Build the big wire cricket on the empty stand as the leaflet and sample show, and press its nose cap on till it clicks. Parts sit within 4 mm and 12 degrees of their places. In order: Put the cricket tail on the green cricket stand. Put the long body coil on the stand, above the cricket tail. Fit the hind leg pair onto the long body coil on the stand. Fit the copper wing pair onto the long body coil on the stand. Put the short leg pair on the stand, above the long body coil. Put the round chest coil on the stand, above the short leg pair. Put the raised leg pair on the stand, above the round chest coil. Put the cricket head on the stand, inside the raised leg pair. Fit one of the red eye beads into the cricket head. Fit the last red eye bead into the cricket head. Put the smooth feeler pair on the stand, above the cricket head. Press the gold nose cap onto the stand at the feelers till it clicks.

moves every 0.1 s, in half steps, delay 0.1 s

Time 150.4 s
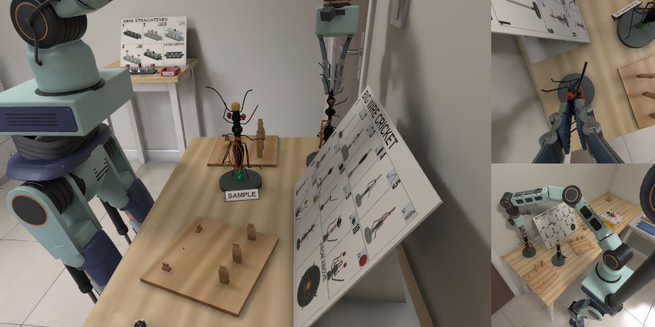C529 R550568462498599486402500520013e476480431

hold
hold
hold
R502486499
R503470501
R501456502e496490501
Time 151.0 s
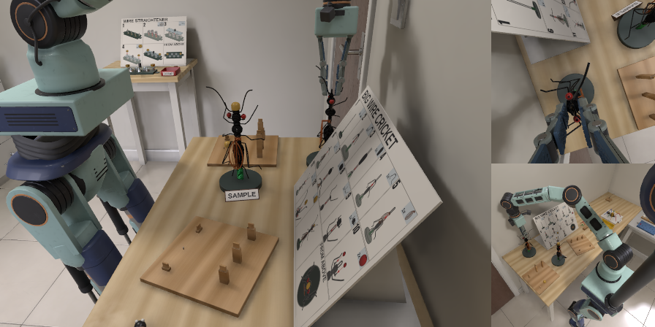C529 R550566461498599486402500520019e475479431

R495454504500494500500
R478462503501484502500
R459476502503472501503
R444492501502466499500
R436502503502464499505
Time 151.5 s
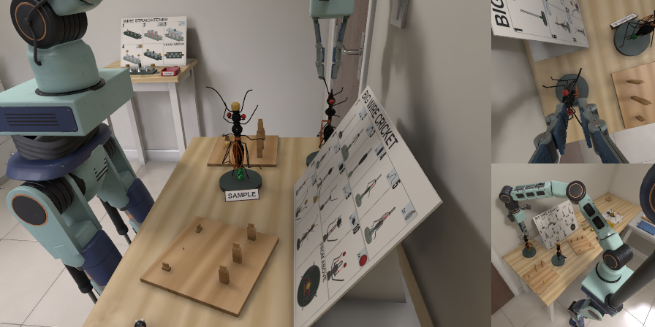C529 R544557462500599487400500505019e469470426

R437508505503464501500
R441510506503464503507e472478465
R446514508503464503500e477486467
R449518510503462503504e479488473
R452522513503464503500e483492478
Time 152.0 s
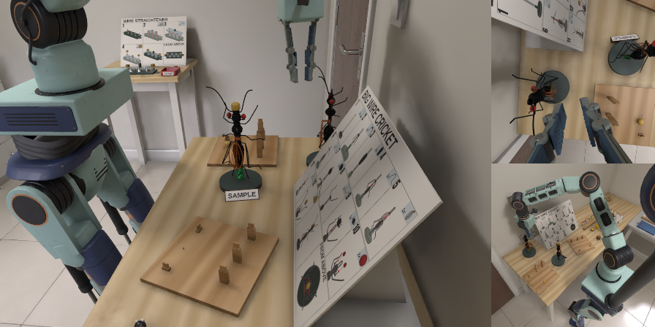C529 R528560464504599490404500471026e460463417

R456524514503464501500e488496481
R461526516503464501500e493500483
R461530516501464504504e498506486
R464532518501464504500e502510487
R468532518503464501500
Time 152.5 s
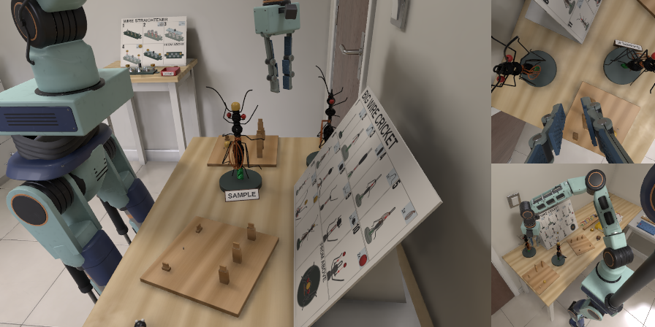C529 R516567468505600493420500440031e459463413

R468530518503464501500
R466530519503464503503
R468530518501464504500
R468532518501464502500
R466532519501464502500
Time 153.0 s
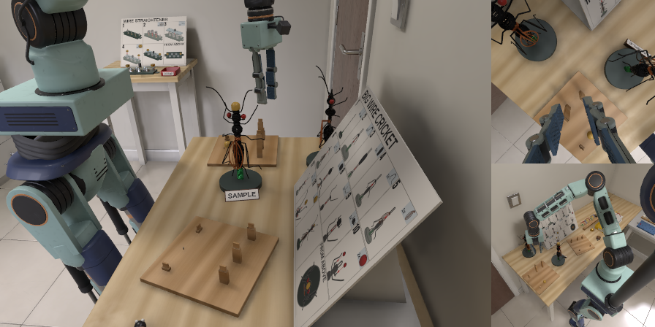C529 R508575473505600496445500417034e460466411

R466530519503464503503
R466530519501464504500e514522491
R466532519501464502500
R467534521501464502500
R464534520501464502504
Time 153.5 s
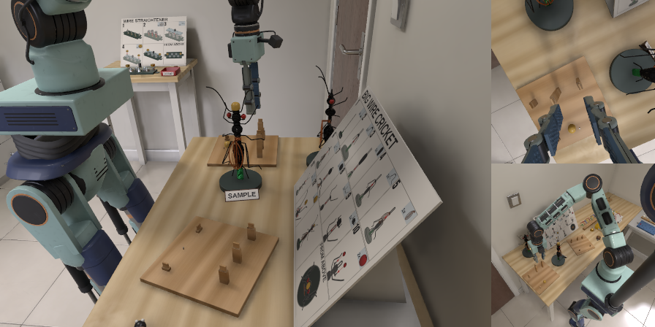C529 R498584478504600499476500403037e464471411

R464534520501464504500
R463534522501464504500
R462534525501464502500e519526509
R460532527501464502503
R458532532499464503500
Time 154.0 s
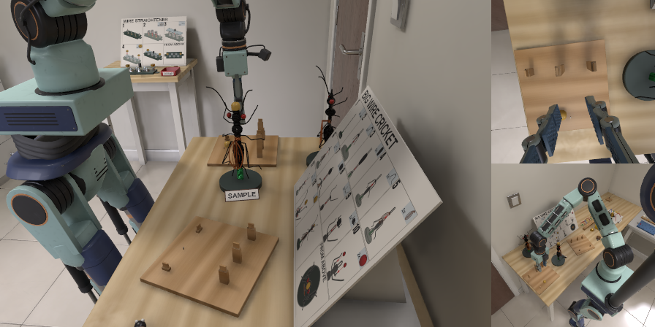C529 R488593484502600500510500400042e469477413

R456532535499464503500
R462538533501468502500
R472542523501474502500
R485536513501484502500
R495526506
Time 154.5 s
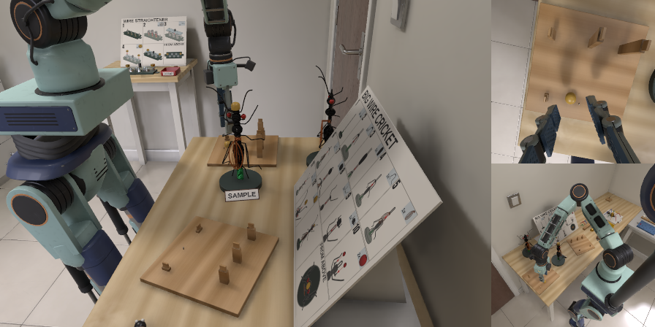C529 R479603492500600500538500408044e475483421

hold
R500504500500500500500
hold
hold
R502510499e505514494
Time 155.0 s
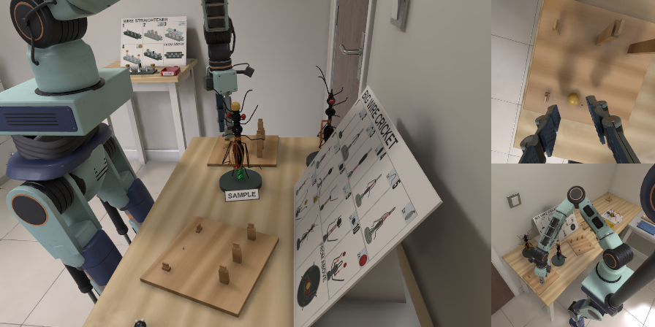C529 R479606492500600500539500408044e475484422

R504520499e508520500
R506530498e510522505
R504534501e511522507
R503528501
R500518500
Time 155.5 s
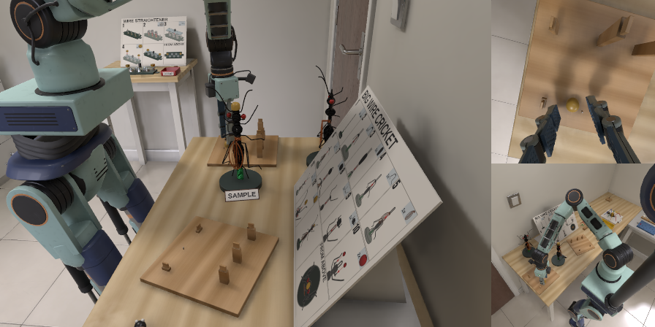C529 R480613492500600500539500408044e478490423

R500508500
hold
hold
R500500500500500500460
R500500500500500500460
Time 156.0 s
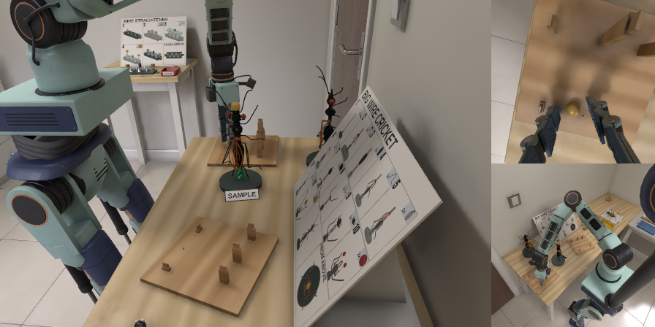C529 R480614492500600500539500408043e478491423

R500500500500500500460
R500500500500500500466
hold
hold
hold
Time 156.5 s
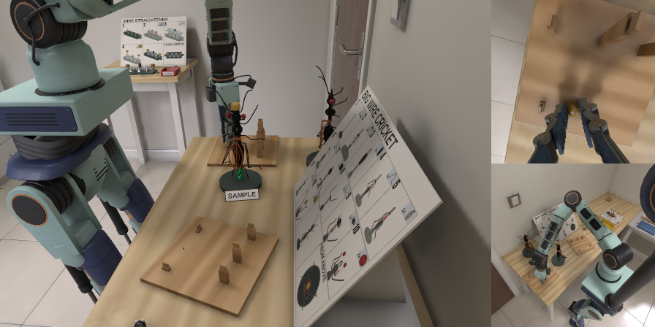C529 R480614492500600500539500408020e478491423

R500496500
R500490500
R500484500
R500482500
R500484500
R500488500
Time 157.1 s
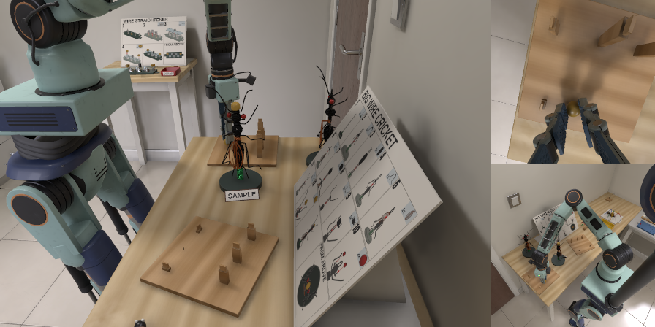C529 R480611492500600500539500408020e477488422

hold
hold
hold
R504486499500504500500
R507470496500510500500
